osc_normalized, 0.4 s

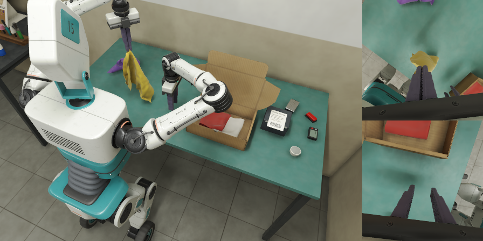R 391 -209 118, 0 0 -100, -100 -7 0, 40. L 449 39 333, 0 0 -100, 76 -65 0, 2. Base. Camera -360 -579 1018, 58 25 -77, 40 -91 1

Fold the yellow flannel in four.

[0.000, 0.000, 0.000, 0.000, 0.000, 0.000, 0.37, 0.006, 0.144, -0.154, 0.000, 0.000, 0.000, 1.00, 0.000, 0.000, 0.000]
